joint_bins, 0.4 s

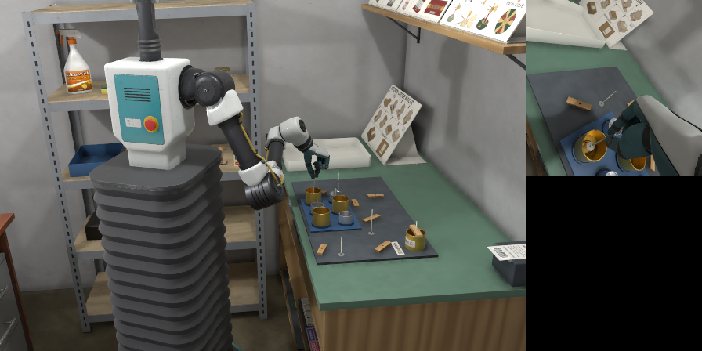R joints -6 26 118 0 -84 45, 397 -383 129, 0 0 -100, 81 -59 0, 0, tips 15 39 124, 16 54 126, 7 44 73, -10 40 65, -21 39 58. Torso joints 428. Base. Camera -1357 -824 850, 87 32 -37, 33 -94 -3

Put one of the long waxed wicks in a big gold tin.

126 123 120 123 139 127 0 128 128 128 128 128 128 128 128 128 128 128 128 128 128 128 128 128 128 128
